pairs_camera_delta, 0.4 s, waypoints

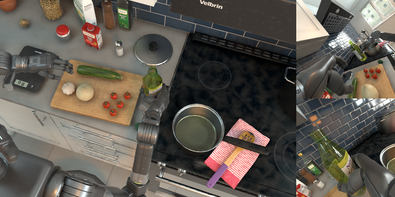R 10 -44 1291, -40 -57 71, 89 -42 17, 58, tips 17 10 124, 20 82 125, 3 84 125, -12 86 122, -28 86 110. L -327 -95 1256, 60 29 74, -79 36 50, 59, tips 15 -10 124, 24 -84 125, 7 -84 125, -10 -40 66, -21 -39 60. Camera 1290, 1 -45 -90

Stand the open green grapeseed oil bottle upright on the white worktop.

R: position x=-11 y=+18 z=+55 rotation rx=+1.4 ry=-1.1 rz=+0.8 grip=-14 thumb thumb_x=+2 thumb_y=+40 thumb_z=-10 index index_x=+0 index_y=-22 index_z=-3 middle middle_x=+1 middle_y=-12 middle_z=-2 ring ring_x=+1 ring_y=-5 ring_z=+0 little little_x=+0 little_y=+0 little_z=+0 | L: position x=+0 y=+0 z=+0 rotation rx=+0.1 ry=+0.0 rz=+0.0 grip=-1 thumb thumb_x=+0 thumb_y=+0 thumb_z=+0 index index_x=+0 index_y=+0 index_z=+0 middle middle_x=+0 middle_y=+0 middle_z=+0 ring ring_x=+0 ring_y=+0 ring_z=+0 little little_x=-1 little_y=+0 little_z=+0
